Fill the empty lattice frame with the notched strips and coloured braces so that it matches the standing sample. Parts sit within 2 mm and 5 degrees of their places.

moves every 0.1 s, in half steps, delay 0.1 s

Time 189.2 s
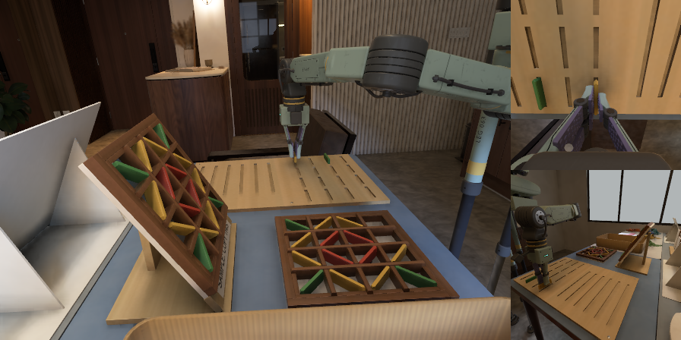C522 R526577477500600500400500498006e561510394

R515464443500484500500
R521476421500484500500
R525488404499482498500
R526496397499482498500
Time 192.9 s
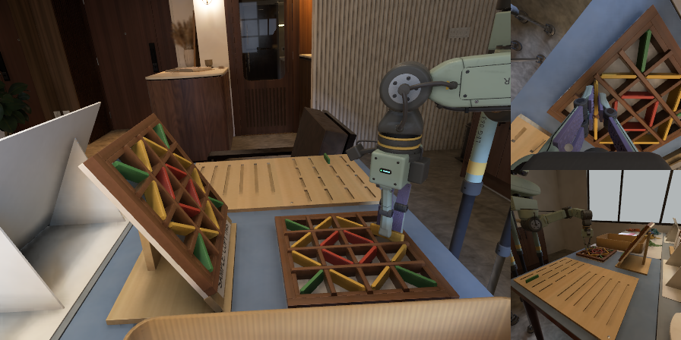C522 R555578367500600500431500428006e638511332

hold
R500500500
hold
R500500500500500500515
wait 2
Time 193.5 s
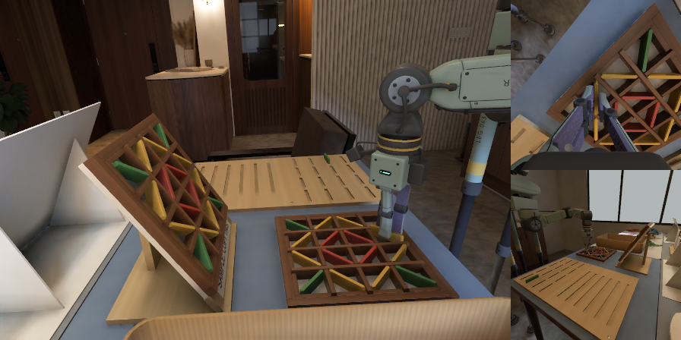C522 R555578367500600500431500428008e638511332

hold
hold
hold
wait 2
R500488500
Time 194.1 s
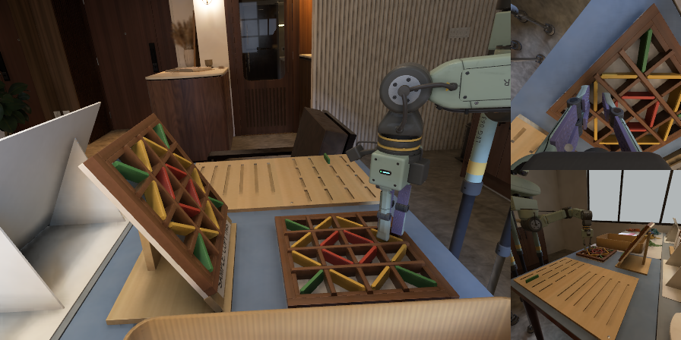C522 R554578367500600500431500428021e638511332

R501474502
R500468516500506500500
R498472533500514500500
R497478559500518500500
